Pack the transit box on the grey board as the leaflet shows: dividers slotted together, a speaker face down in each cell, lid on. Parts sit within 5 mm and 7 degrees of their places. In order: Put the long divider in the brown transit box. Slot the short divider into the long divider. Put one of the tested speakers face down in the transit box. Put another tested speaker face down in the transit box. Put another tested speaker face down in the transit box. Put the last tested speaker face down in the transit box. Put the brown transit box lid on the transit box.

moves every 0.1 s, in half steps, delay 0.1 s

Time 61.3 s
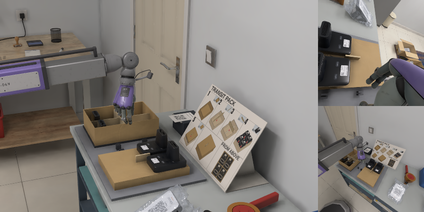C523 R479693664509595529472530409036t515522622i523573623m506573623r492531578l482532570e454639669

R534514466504572499500
R532514466503570497500
R529514470503564497500
R522512474501554497500
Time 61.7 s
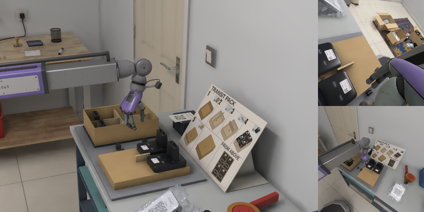C523 R487696657524594522431533436036t515522622i523573623m506573623r492531578l482532570e467641661

R520508480502542499500
R512504487502528499500
R507502491502516499500
R502500493499508498500
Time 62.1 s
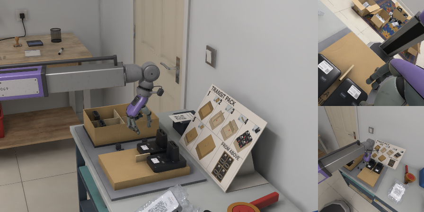C523 R491698652531594514414534462036t515522622i523573623m506573623r492531578l482532570e474643654

hold
R497496499
hold
hold
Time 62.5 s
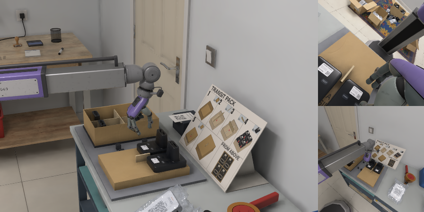C523 R492699652532594513413534464036t515522622i523573623m506573623r492531578l482532570e474643654

hold
B504500500
B515501500
B528502500
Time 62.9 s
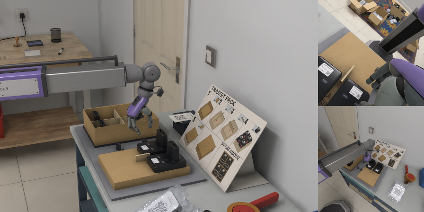C523 R493698652532594513413535464036t515522622i523573623m506573623r492531578l482532570e476643655

B538502500
B541502500
B535502500
B522502500
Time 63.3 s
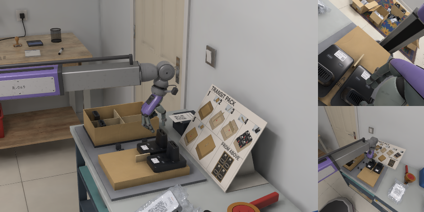C523 R509699659532594513413534464036t515522622i523573623m506573623r492531578l482532570e490643661

hold
R492494497
hold
hold
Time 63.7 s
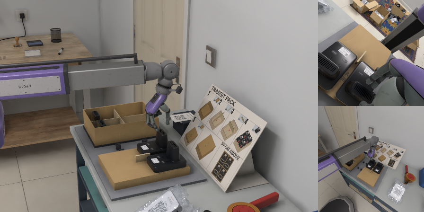C523 R510698659532594513413535464036t515522622i523573623m506573623r492531578l482532570e492642662

hold
hold
hold
R497504499t500499500
R499512498t500496500i500504500m500504500
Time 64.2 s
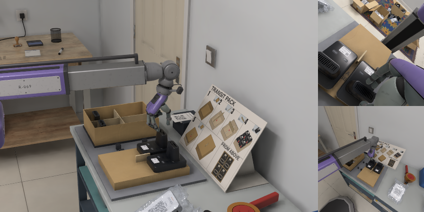C523 R510698660532594513413535464036t515522622i523573623m506573623r492531578l482532570e492643662

R499526498t500495500i500505500m500505500
R497536499
R497540499
R497540499
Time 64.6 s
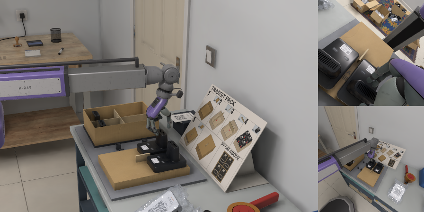C523 R510704659532594513413534464045t515518622i523578623m506578623r492531578l482532570e492647662

R497530497
R497520497
hold
hold
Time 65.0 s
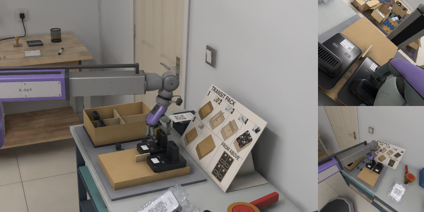C523 R510711659532594513413534464046t515517622i523578623m506578623r492531578l482532570e492654662

hold
hold
Rt500503500i500496500m500497500
Rt500506500i500493500m500494500
Ri500492500m500494500
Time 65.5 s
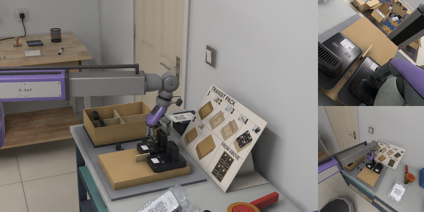C523 R510711659532594513413535464042t515519622i523576623m506577623r492531578l482532570e492654662

Rt500504500i500492500m500494500
Rt500503500i500497499m500494499
Rt500503500m500494499
Rt500501500m500495500
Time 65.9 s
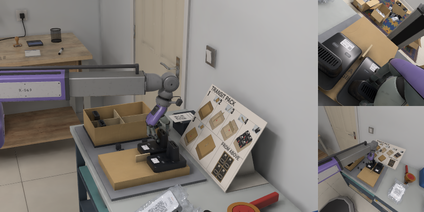C523 R510711659532594513413534464031t515524622i524569623m506569623r492531578l482532570e492654662

Rt500506498i500494499m500497499
Rt501517495i499489499m500492497r500499496l501500497
Rt503528490i498485497m499487494l501499496
Rt503529489i498485496m499486494r500499496l502499496
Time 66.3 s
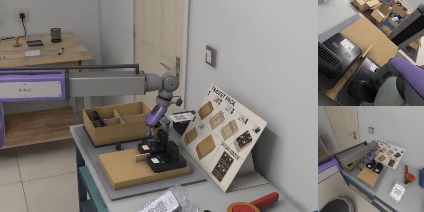C523 R510711659532594513413534464026t515525622i524566623m506567622r492531576l482532568e492654662

Rt503530488i498483496m499486495r500499496l502499496
Rm500486495r500499496l502500496
R500488500r500499496l501499496
R499476498r500499496l500499496
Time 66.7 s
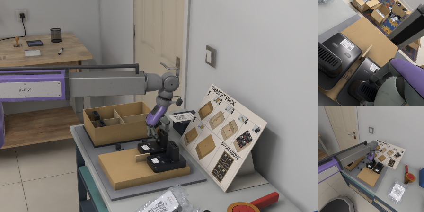C523 R510710659531594513413534464026t515526622i524566623m506567623r492529572l484531562e492653662

R497454499r500499496
R497434499500498500500t504528489m499485494r500499496l500500498
R495418504500492500500t504526490r500499496l501501498
R493410509500486500500
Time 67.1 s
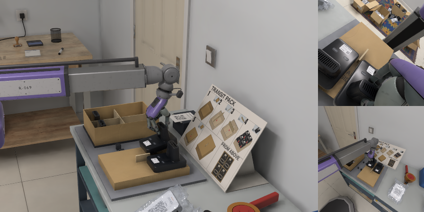C523 R510700660531594513414534463024t515528621i524566623m506567623r492528568l483530559e492646662

R486418518498474501500i498482495r500500497l500501499
R481434529499460503500
R475454542499446503500
R472468549497436503500r500501497
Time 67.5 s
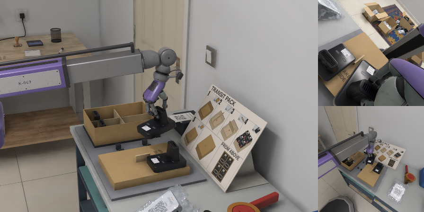C523 R507685665527594520424533444024t515528621i525566623m506567623r492528566l483531557e489632667

R467482555497428503500
R468488557496426501500
R466492558496426501500
R467494560496426501500
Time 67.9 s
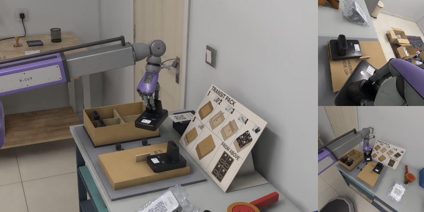C523 R500682678510595528467530410024t515528621i525566623m506567623r492529564l483531557e476629682

R467496560496424500500
R467498560496424500500
R466502558496426500500
R466504558497426499500
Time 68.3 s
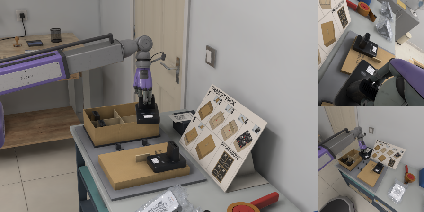C523 R493682690496596527513527405024t515528621i525566623m506567623r492529564l483531557e466630691

R467504560497426499500
R465506560497426497500
R465508560497424497500
R465508560499424496500t505526490l501500500
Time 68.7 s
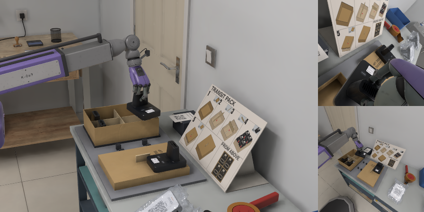C523 R485684704484597517566523429024t515528621i525566623m506567623r492529564l483531557e451632700

R465508560499424496500
R465510560500424496500
R463512561500424496500
R463512559500426496500
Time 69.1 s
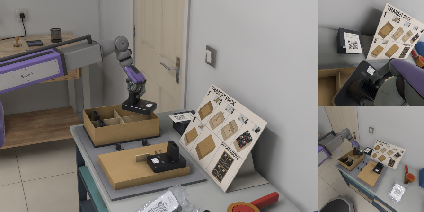C523 R479687715480598507592521467024t516527621i525566623m506566623r493529564l483531556e442634703

R464512558502428495500
R467514555503432497500
R471512547503440497500
R477510536503452497500i496482494
